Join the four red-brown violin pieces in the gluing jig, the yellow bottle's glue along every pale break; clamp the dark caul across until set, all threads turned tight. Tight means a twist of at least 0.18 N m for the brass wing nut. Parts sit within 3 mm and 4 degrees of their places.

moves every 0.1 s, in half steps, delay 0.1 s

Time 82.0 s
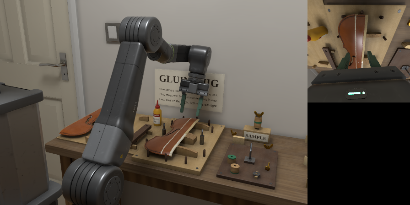C518 R532600526484597481595510470056e487518467

R413438535458426471500
R407456539457424471500
R404474543457424471500
R405486547457424469500
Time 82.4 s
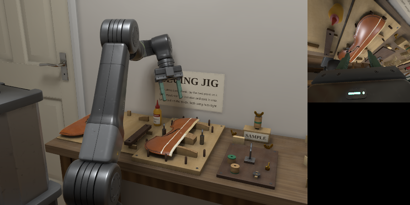C518 R512588535527584452594487530056e467521478

R406498552457424469500
R410510551456426466500
R418524551458428465500
R427540550458430465500
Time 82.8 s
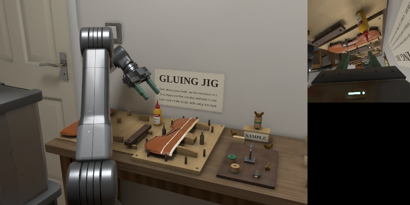C518 R495589546566560454565485574056e453526484

R446556542464438467500
R468566532471450471500
R491562518481464480500
R504554507487478488500
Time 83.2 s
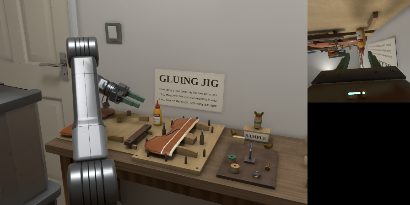C518 R485602554592532476526497596056e440534490

R515536500493488494500
R518522497
R521510494500498500500
R521504494
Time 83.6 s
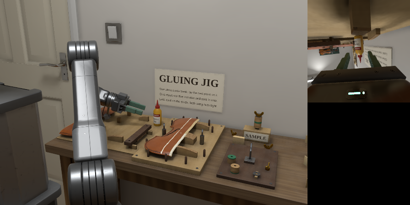C518 R487609555595527482518500598056e439538493

R514500496
hold
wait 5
R503498497
hold
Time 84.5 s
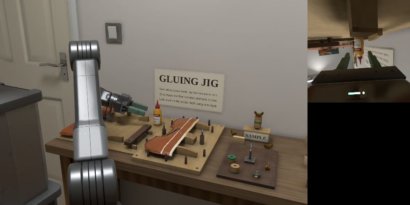C518 R490609554595527483518500598056e441537493

hold
hold
R518502495
R537506494
